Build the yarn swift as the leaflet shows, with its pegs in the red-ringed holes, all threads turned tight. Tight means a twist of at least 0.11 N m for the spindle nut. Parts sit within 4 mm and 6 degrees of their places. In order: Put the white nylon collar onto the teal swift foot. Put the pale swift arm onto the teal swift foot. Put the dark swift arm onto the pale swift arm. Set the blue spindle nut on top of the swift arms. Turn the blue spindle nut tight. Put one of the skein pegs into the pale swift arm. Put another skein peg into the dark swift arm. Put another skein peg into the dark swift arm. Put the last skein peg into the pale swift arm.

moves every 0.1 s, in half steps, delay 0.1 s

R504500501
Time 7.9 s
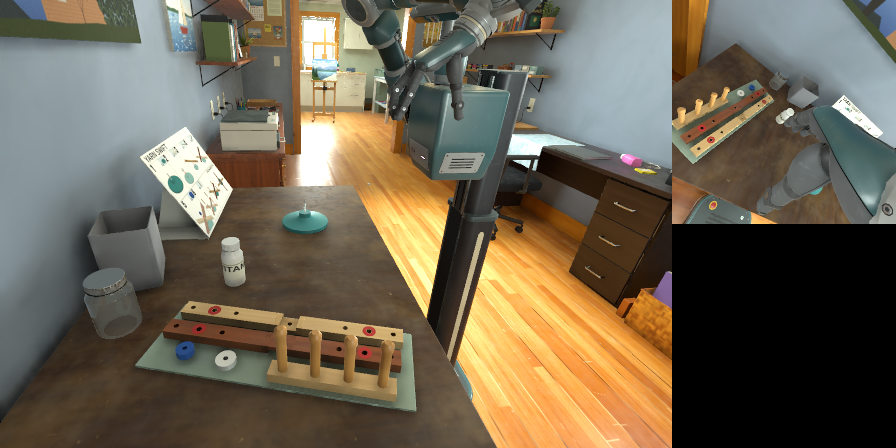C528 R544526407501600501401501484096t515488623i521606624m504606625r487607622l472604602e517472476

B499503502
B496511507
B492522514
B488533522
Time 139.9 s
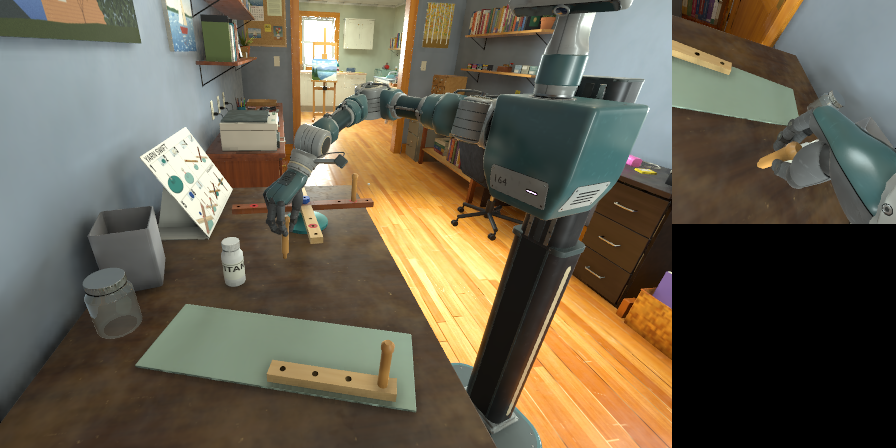C528 R472596427497600495440494420010t515535624i524559625m505561625r489543556l478542551e529533519

R454492595500512500500
R454490595502512501500
R456490596502510501500t501512496i499495499
R456492596500510500500
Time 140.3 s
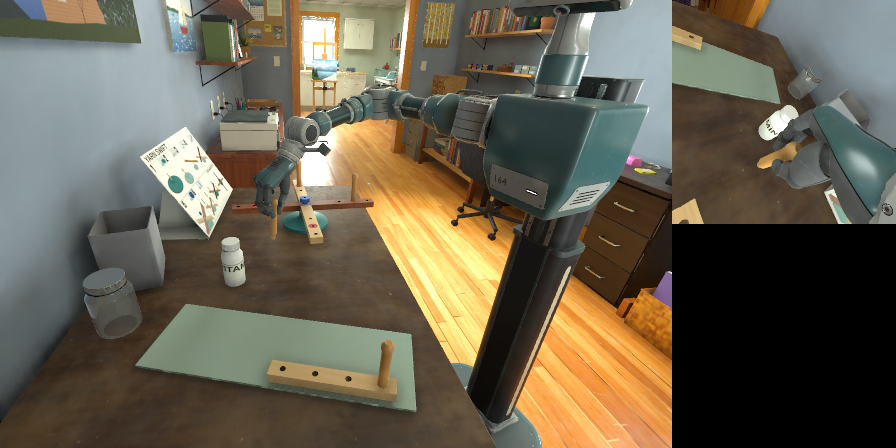C528 R461595447496600495434494425010t515535624i524559625m505561625r489543556l478542551e537535525

R454492595500512500500
R454492595502510501500
R454492593502510501500
R454492593502510501500
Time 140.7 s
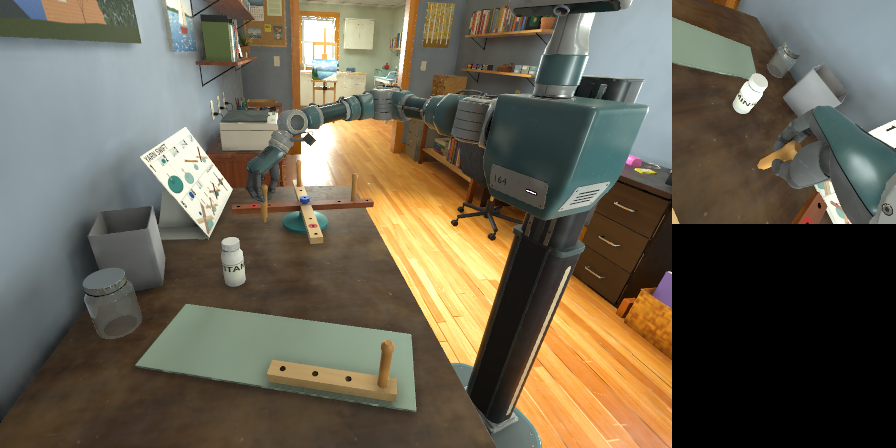C528 R451593468496600496428494430010t515535624i524559625m505561625r489543556l478542551e541536527

R456492594502508501500e489494493
R457494592499506502500e482494491
R459496584499506502500e477498486
R470502566502506501500e477502486
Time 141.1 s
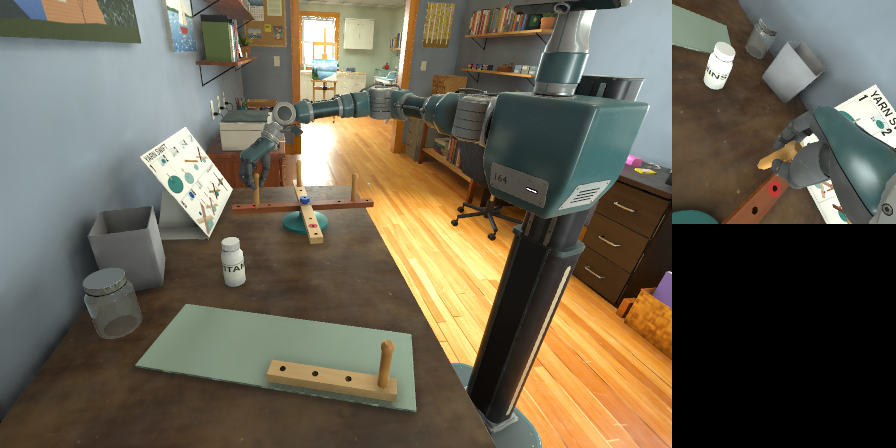C528 R440592488496600496424494435010t515535624i524559625m505561625r489543556l478542551e539535526

R480502544502504501500e480502489
R492502523e488502493
Re493502496
hold
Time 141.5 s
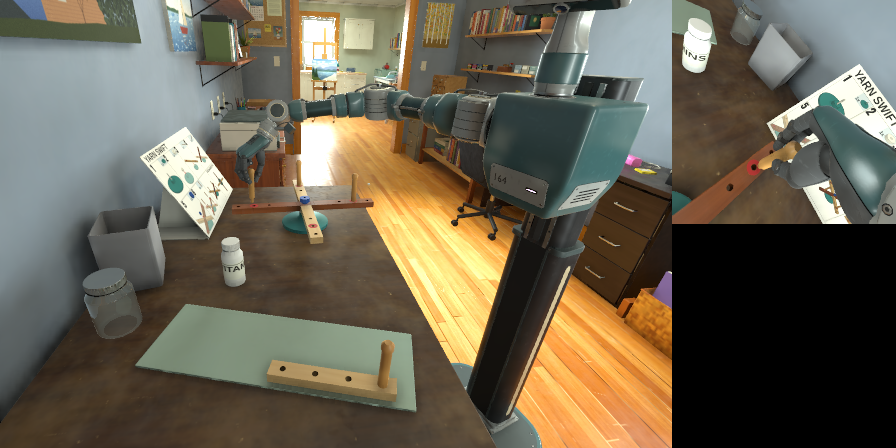C528 R435593499495600496423494437010t515535624i524559625m505561625r489543556l478542551e536535524

hold
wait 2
R505496497
hold
hold
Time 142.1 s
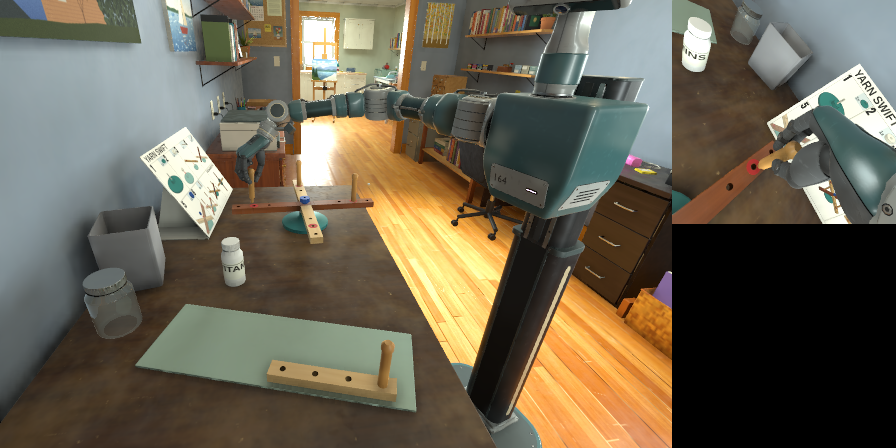C528 R435593499495600496423494437010t515535624i524559625m505561625r489543556l478542551e536535524

R503496497
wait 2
R502502499498500493500
R503506497497500489500
R503506497496500493500
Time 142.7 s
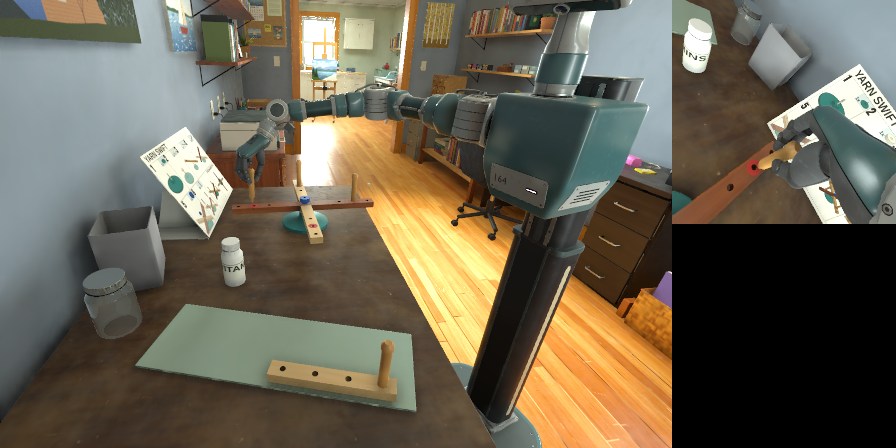C528 R435593499496600496423494437010t515535624i524559625m505561625r489543556l478542551e535535523

R505504497499500498500
R504502499
hold
hold
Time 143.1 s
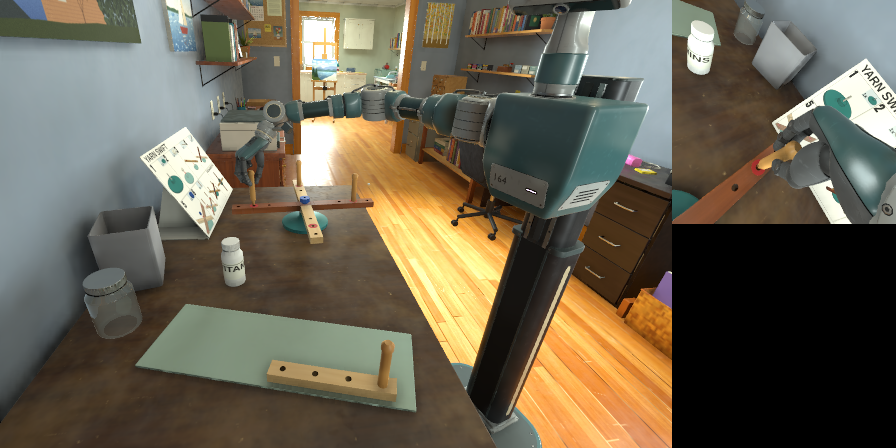C528 R435594499501600494422497437010t515535624i524559625m505561625r489543556l478542551e534535522

hold
R504500501
R506504502
R504504499
R504502499
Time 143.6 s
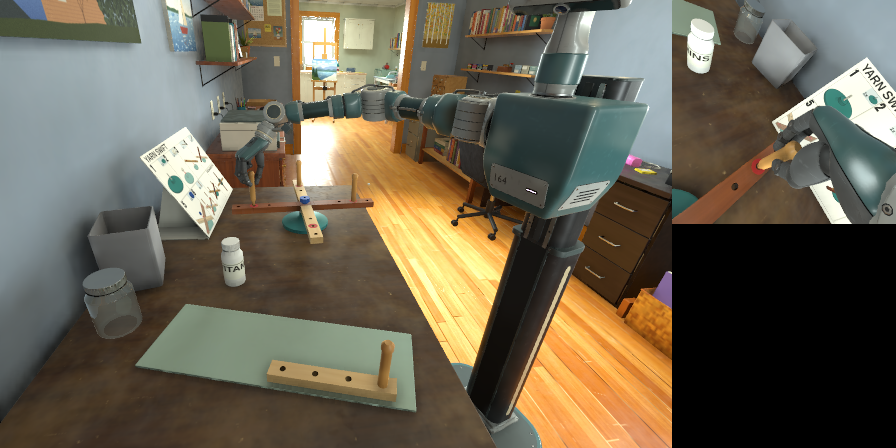C528 R435595499501600494422497437010t515535624i524559625m505561625r489543556l478542551e533535522

R502502499
R502502499
hold
hold
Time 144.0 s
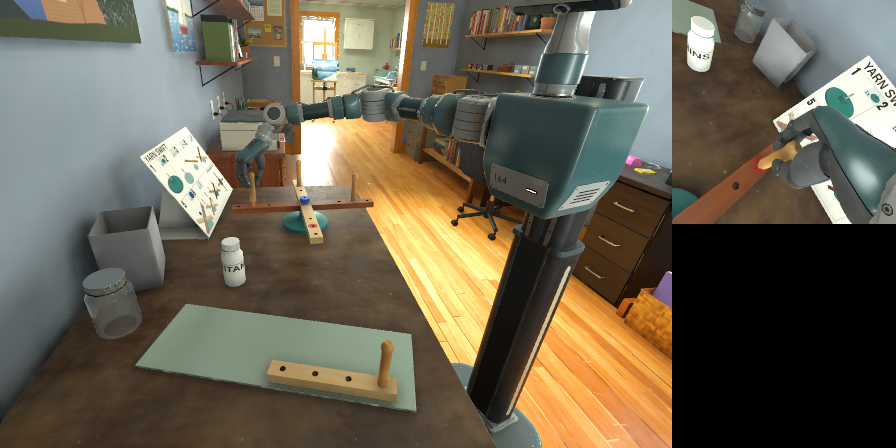C528 R435596499501600494422497437010t515535624i524559625m505561625r489543556l478542551e533536522

hold
R504500499
R504504499
R504506499
R505506497
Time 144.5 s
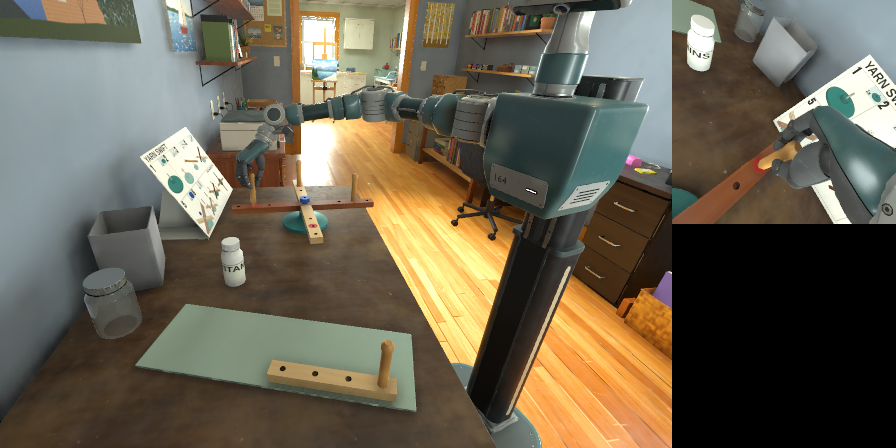C528 R435597499501600494422497437010t515535624i524559625m505561625r489543556l478542551e533536522

R505508497
R504508499
R502508499
R502506499
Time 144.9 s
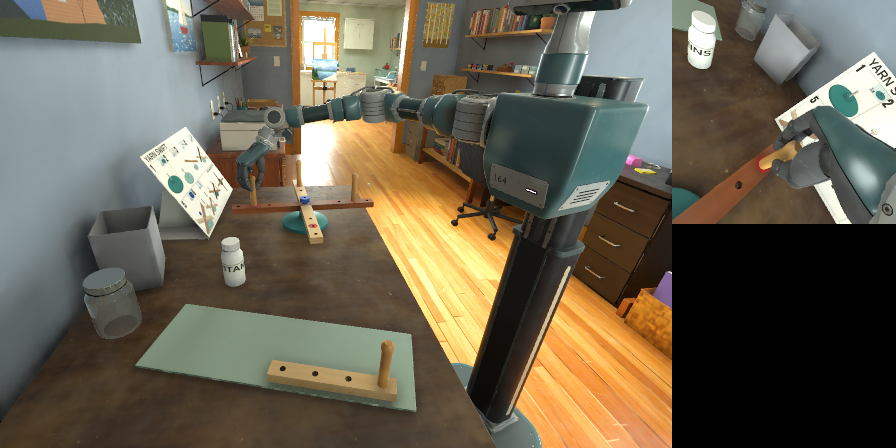C528 R435599499501600494422497437010t515535624i524559625m505561625r489543556l478542551e533536522

hold
hold
hold
Rt503492501i500503500m500503500
Rt505492501i499503500m501503500
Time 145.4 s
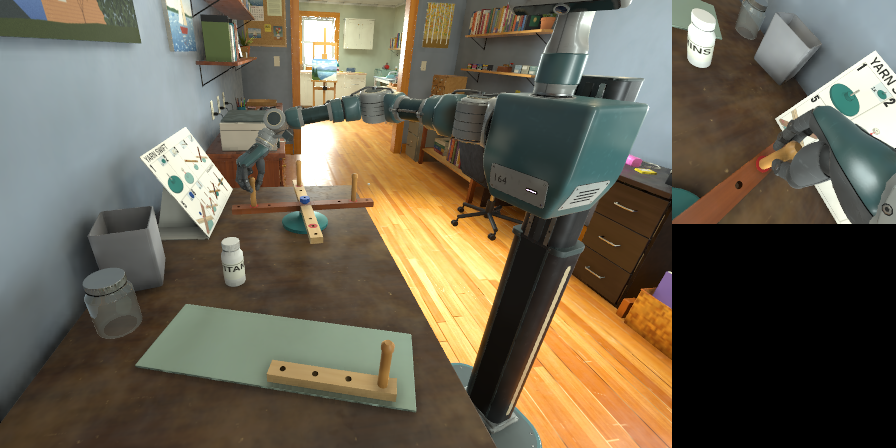C528 R435600499501600494422497437010t515535624i524559625m505561625r489543556l478542551e533537522

Rt506491501i499503500
Rt502492500i499503500m500503499
Rt497493500i499503500m499503500
Rt495493500i499503500m499504500
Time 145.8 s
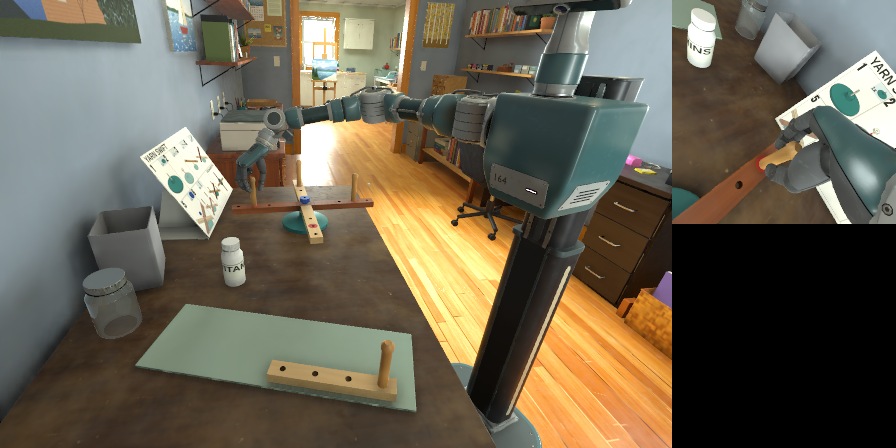C528 R435600499501600494422497437024t520525625i522563625m506565624r489543556l478542551e533537522

Ri499503500m499505501
Rt498498500i499503500
Rt499500499i499504500m499505500
Ri500504500m499504500
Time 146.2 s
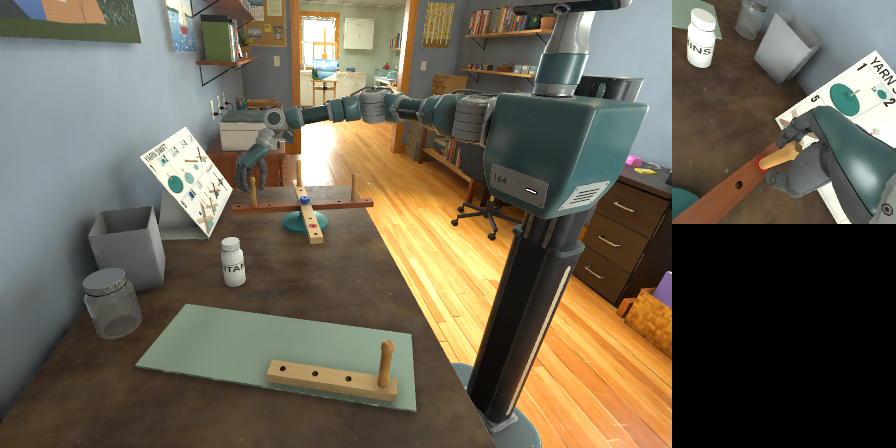C528 R435600499501600494422497437034t516520625i521567625m505570625r489543556l478542551e533537522

Ri500504500
Ri500504500
R502494499i500504500m500501500
R502478499
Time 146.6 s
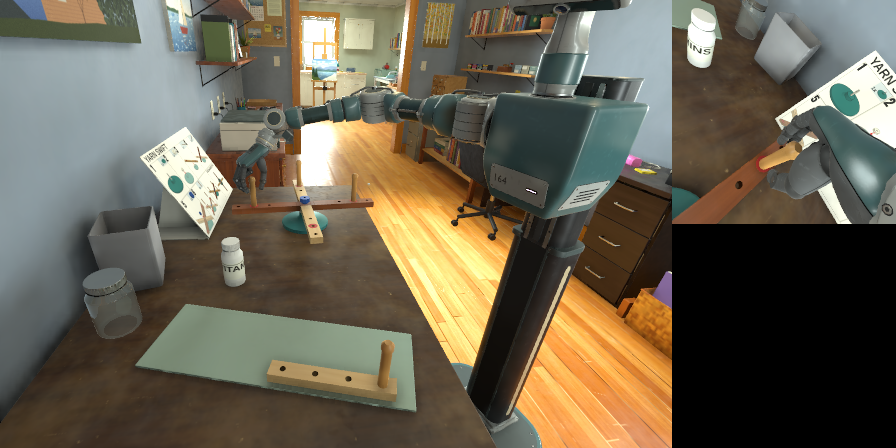C528 R435600499501600494422497437037t515520624i521572625m504573625r489543556l478542551e533537522

R503458497
R505446497
R505446497
R506450491
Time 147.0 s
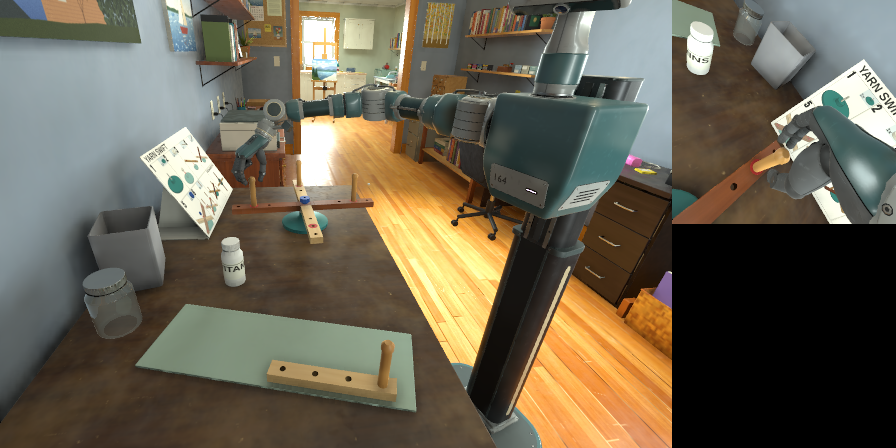C528 R435593499501600494422497437039t515520624i521574625m504574625r489543556l478542551e534535522

R511460482500496500500
R525474461500492500500
R539488438500488500500
R551496418500484500500
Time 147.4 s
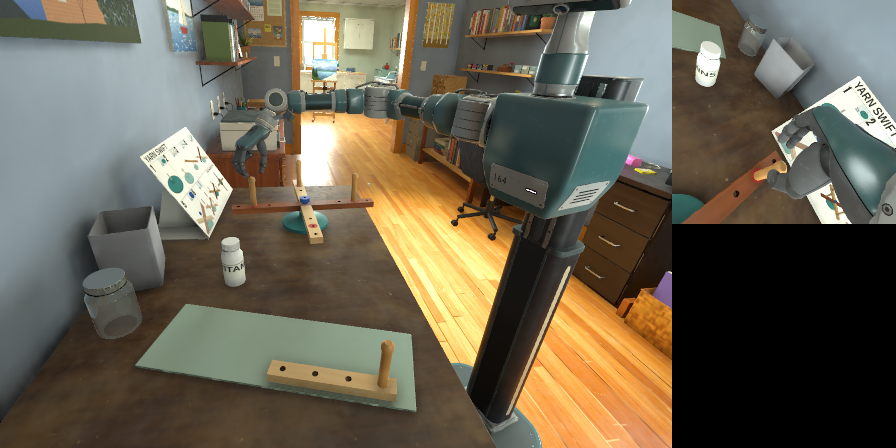C528 R439585493501600494425497434039t515520624i521574625m504574625r489543556l478542551e536534524

R556500407500478500500
R559502404499476502500
R559502404499476502500
R558502406500474500500
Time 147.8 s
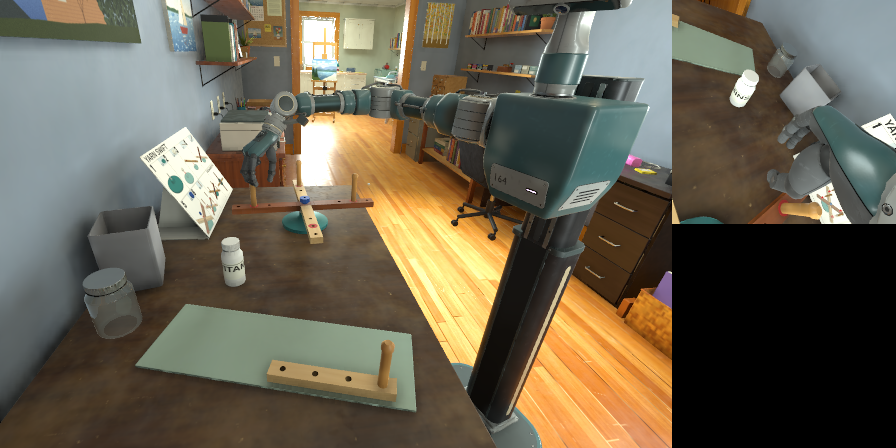C528 R450585474501600495436497423039t515520624i521574625m504574625r489543556l478542551e540534527

R557504403498472499500
R557504403498470499500
R559504404499470502500
R559504404499470502500
